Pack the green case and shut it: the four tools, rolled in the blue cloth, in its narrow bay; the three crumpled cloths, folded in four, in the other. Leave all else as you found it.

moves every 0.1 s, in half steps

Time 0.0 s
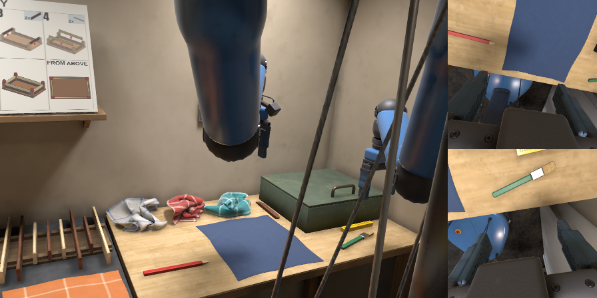C516 R614599493500600500589500545094e599560417 L519573480500600500589500545094e507540405

hold
R498500498
B500499500
R496500496 B501497500
R494500494 B501496500
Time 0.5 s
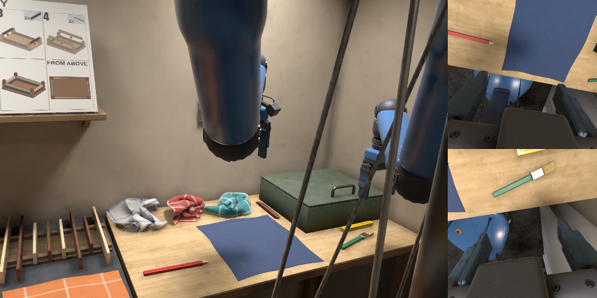C516 R613599492500600500589500545094e599560417 L519573480500600500589500545094e507540405

R492500494 B501495500
R490500494 B501494500
R490498490 B501493500
R488498488 B502492500
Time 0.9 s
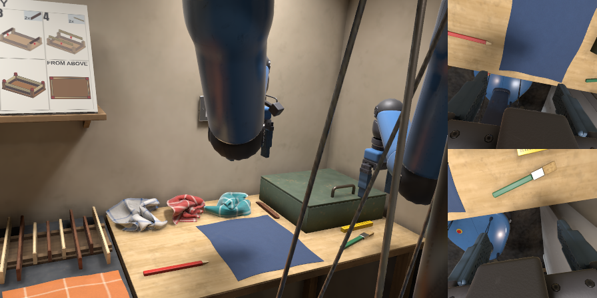C516 R613599492500600500589500545094e600560416 L521573482500600500589500545094e510540407

R486500488 B502491500
R484500488 B502490500
R482500486 B502489500
R480500484 B503488500
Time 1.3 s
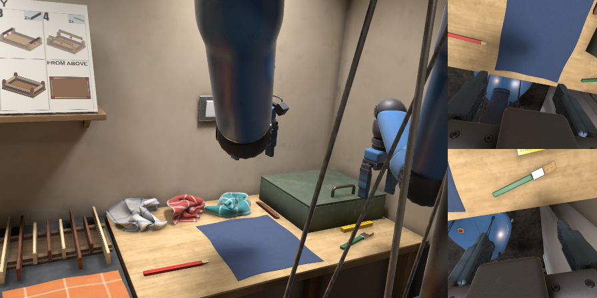C516 R613599492500600500589500545094e603561416 L525573484500600500589500545094e513540409

R480500484 B503487500
R478500484 B503487500
R478500482 B503486500
R476500480 B503486500
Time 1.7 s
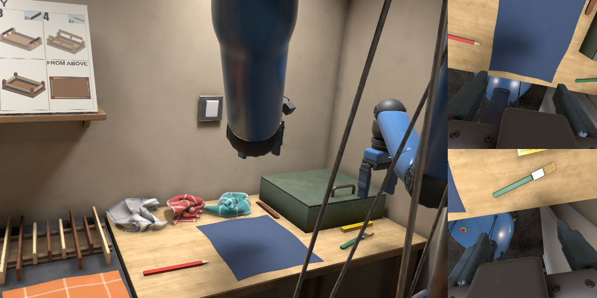C516 R613599492500600500589500545094e606562416 L529573488500600500589500545094e518540413

R476500480 B503485500
R476500480 B503485500
R474500478 B503484500
R474498478 B503484500
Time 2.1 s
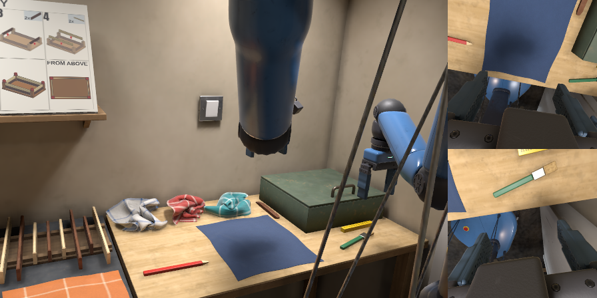C516 R613599492500600500589500545094e610562416 L535573493500600500589500545094e523540418

R474500478 B503484500
R474500480 B503484500
R474500480 B504484500
R474500478 B504484500
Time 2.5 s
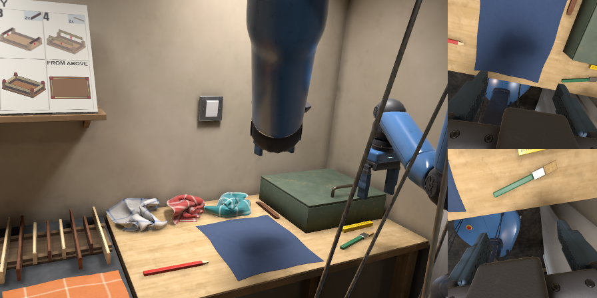C516 R613599492500600500589500545094e616563416 L541573497500600500589500545094e529540422

R474500480 B503484500
R474500480 B503484500
R476498480 B503485500
R476498480 B503486500
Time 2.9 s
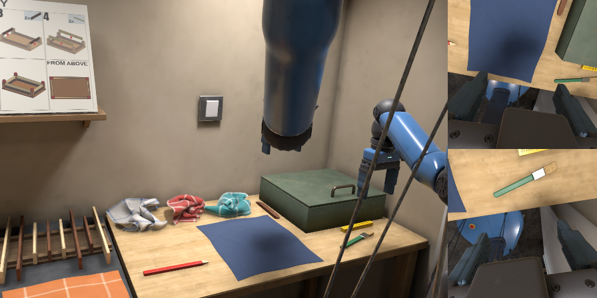C516 R613599492500600500589500545094e622563416 L546573502500600500589500545094e535540427

R476500480 B503486500
R478500482 B503486500
R480500484 B503487500
R482500484 B502488500
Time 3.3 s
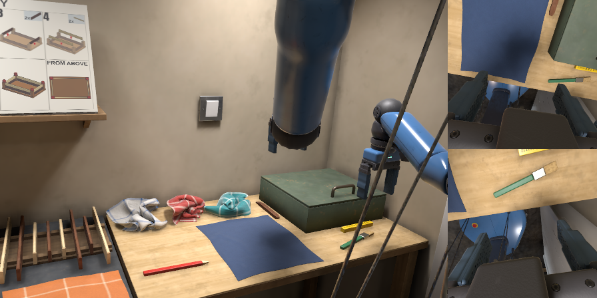C516 R613599492500600500589500545094e627563417 L551573506500600500589500545094e540540431

R482500486 B502489500
R482498486 L500498498 B502490500
R484498486 B502491500
R486500488 B502492500
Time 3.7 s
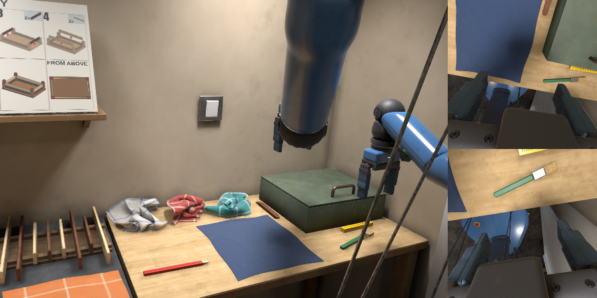C516 R613599492500600500589500545094e631563418 L555573508500600500589500545094e543540434

R488500490 B502493500
R490500492 B501494500
R492500494 B501495500
R494498494 B501496500
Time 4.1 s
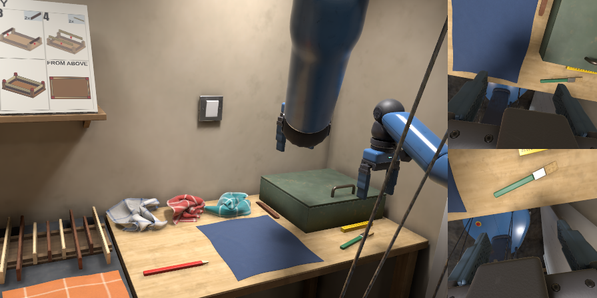C516 R613599492500600500589500545094e634563419 L557573510500600500589500545094e546540435

R496498496
B500499500
R506500500
R508498498 B502500500
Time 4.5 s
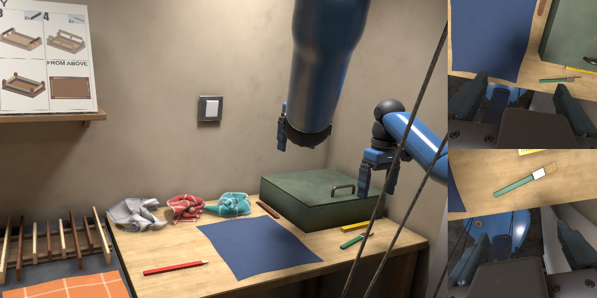C516 R613599492500600500589500545094e635562419 L558573511500600500589500545094e546540436

R508498494 B504500500
R506500490 B506500500
R506502488 B507500500
R508502484 B509500500
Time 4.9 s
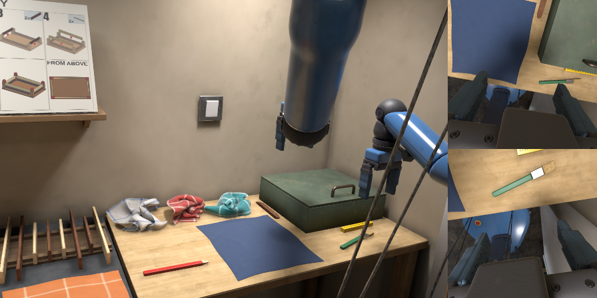C516 R614599492500600500589500545094e634562418 L557573513500600500589500545094e545540438

R510500480 B511499500
R510498478 B513500500
R512500476 B514500500
R514500476 B515500500
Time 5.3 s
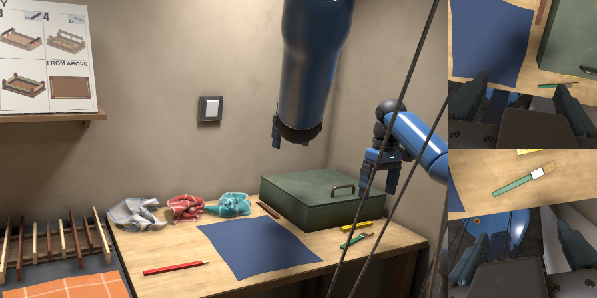C516 R614599492500600500589500545094e633562418 L554573518500600500589500545094e542540443

R514500474 B515500501
R512500472 B515500501
R512500472 B515500500
R514500472 B515500499
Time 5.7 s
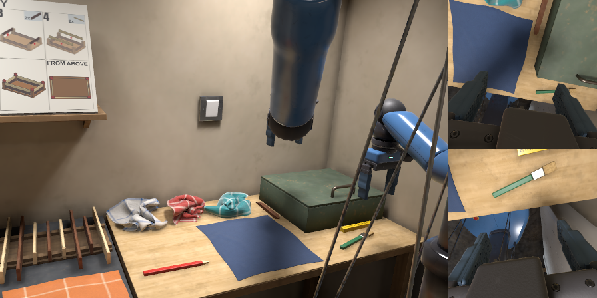C516 R613599493500600500589500545094e631560417 L551573524500600500589500545094e539540449

R514500474 B514500500
R514500476 B514500500
R512498478 B513500500
R510498478 B512500500
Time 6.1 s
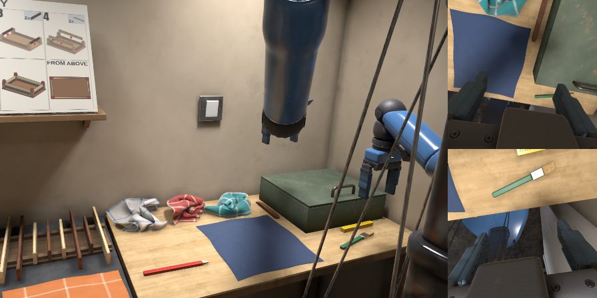C516 R614599493500600500589500545094e629558416 L548573530500600500589500545094e537540455

R510500480 B510500500
R508500484 B508500500
R506500488 B506500500
R504498490 B505500500
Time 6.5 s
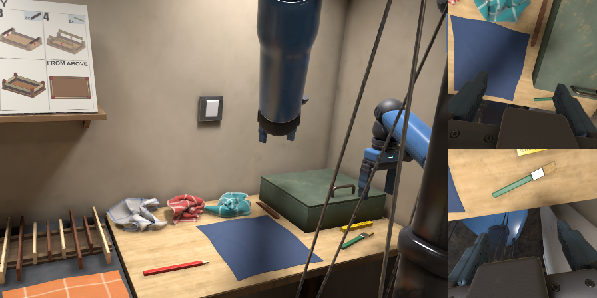C516 R613599493500600500589500545094e627557416 L546573533500600500589500545094e535540458

R504498494
hold
R500500500
hold
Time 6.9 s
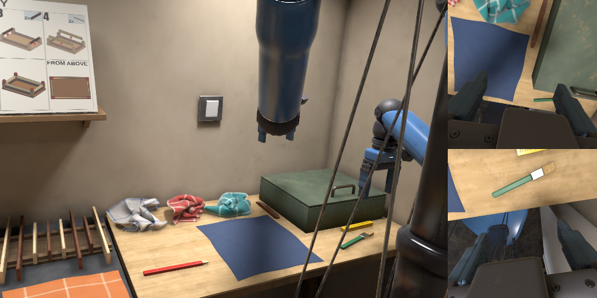C516 R614599493500600500589500545094e627557416 L546573534500600500589500545094e535540458

hold
hold
hold
E505502
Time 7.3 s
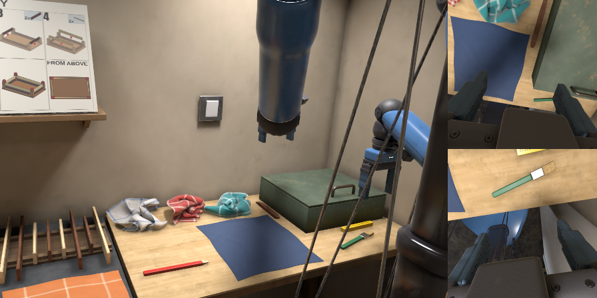C516 R614599493500600500589500545094e627557416 L546573533500600500589500545094e535540458

E526508
E554516
E576522
E578523
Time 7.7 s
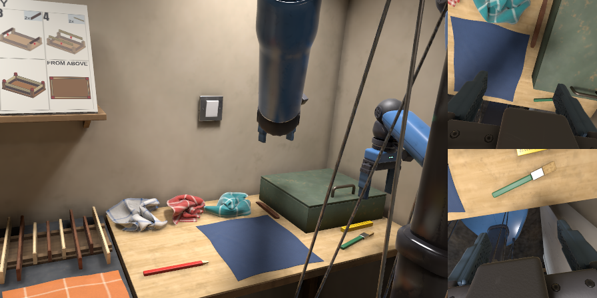C516 R614599493500600500589500545094e627557416 L546573533500600500589500545094e535540458

E557517
hold
hold
hold
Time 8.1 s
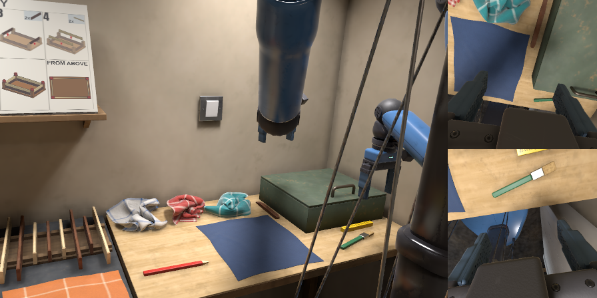C516 R614599493500600500589500545094e627557416 L546573533500600500589500545094e535540458

hold
hold
hold
R498500516500484500496 L503506482514508503486
R496502533500468500492 L504510463526516504473
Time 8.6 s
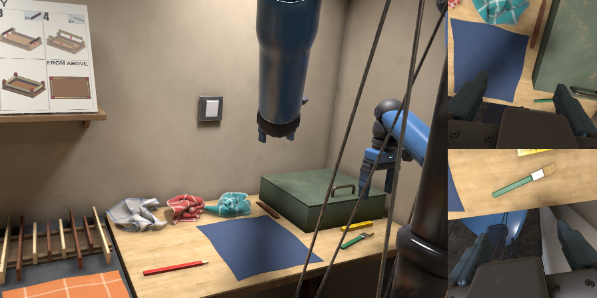C516 R613599494500600500587500550094e627557417 L546574532499600504590499543094e535542455

R494502536500464500500 L505512455530518506500
R494502536500464500496 L506512457530518506463
R494502536500464500500 L506512457530518506500
R493502538500464500496 L506510459531518504478
